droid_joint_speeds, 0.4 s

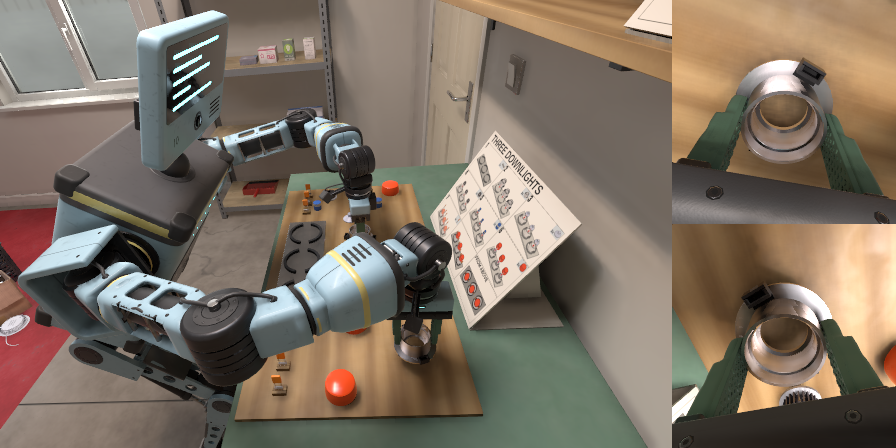R joints 136 34 -98 67 99 -92 -57, 647 -280 64, 0 -1 -100, -100 2 0, 57. L joints 134 21 -93 87 -81 91 -110, 552 75 53, -1 1 -100, -7 100 1, 57. Torso joints 288. Base. Camera 552 -724 643, -6 82 -57, 100 2 -8

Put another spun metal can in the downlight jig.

[0.26, 0.24, 0.00, 1.03, 0.16, -0.03, 0.99, 0.58, 0.11, 0.13, 0.01, 0.30, 0.08, 0.01, 0.88, 0.57, -0.012, 0.000, 0.000, 0.000]
